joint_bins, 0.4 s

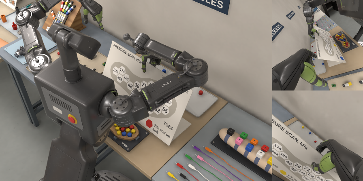R joints 104 32 -93 117 -105 86 -89, 431 -60 257, -17 5 -98, 98 -7 -18, 38, tips 15 20 124, 23 73 125, 6 73 125, -10 41 65, -22 40 58. L joints 106 61 -84 83 128 -92 -57, 454 291 365, -1 0 -100, -4 100 0, 62, tips 15 6 124, 15 -99 126, 6 -44 74, -10 -40 66, -22 -39 60. Torso joints 468. Base. Camera -588 -783 1373, 55 43 -71, 59 -81 -4

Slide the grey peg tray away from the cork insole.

135 128 134 121 138 132 120 101 128 128 128 128 128 128 128 128 128 128 128 128 128 128 129 128 128 128 128 128 128 128 165 128 128 128 128 128 128 128 128 128 128 128 128 128 128 128 128 128 128 128
